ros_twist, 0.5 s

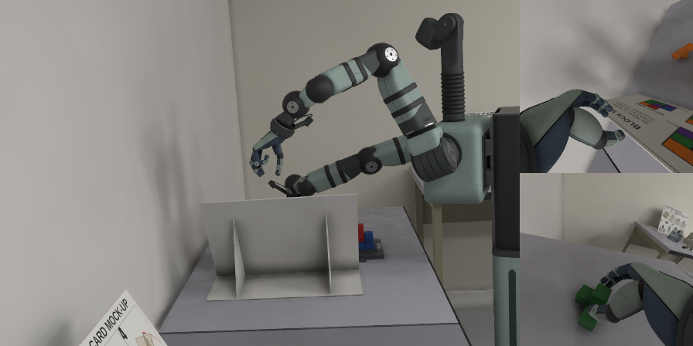R 684 -198 43, 48 -10 -87, -19 -98 1, 41, tips 13 13 105, 19 66 105, 5 66 105, -8 34 55. L 468 402 335, -1 0 -100, -100 -1 1, 35, tips 13 -16 104, 20 -63 105, 5 -63 105, -8 -34 55. Base. Camera -262 1930 655, 44 -88 -19, -90 -43 -8

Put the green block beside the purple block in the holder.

right_twist: {linear: {x: 0.001, y: 0.000, z: -0.001}, angular: {x: 0.00, y: 0.00, z: 0.00}}
right_gripper: {position: 0.029}
right_thumb: {thumb_x: 0.000, thumb_y: 0.012, thumb_z: 0.000}
right_index: {index_x: 0.000, index_y: -0.012, index_z: 0.000}
right_middle: {middle_x: 0.000, middle_y: -0.010, middle_z: 0.000}
right_ring: {ring_x: 0.000, ring_y: 0.000, ring_z: 0.000}
left_twist: {linear: {x: 0.000, y: 0.000, z: 0.000}, angular: {x: 0.00, y: 0.00, z: 0.00}}
left_gripper: {position: 0.035}
left_thumb: {thumb_x: 0.000, thumb_y: 0.000, thumb_z: 0.000}
left_index: {index_x: 0.000, index_y: 0.000, index_z: 0.000}
left_middle: {middle_x: 0.000, middle_y: 0.000, middle_z: 0.000}
left_ring: {ring_x: 0.000, ring_y: 0.000, ring_z: 0.000}
cmd_vel: {linear: {x: 0.000, y: 0.000}, angular: {z: 0.000}}
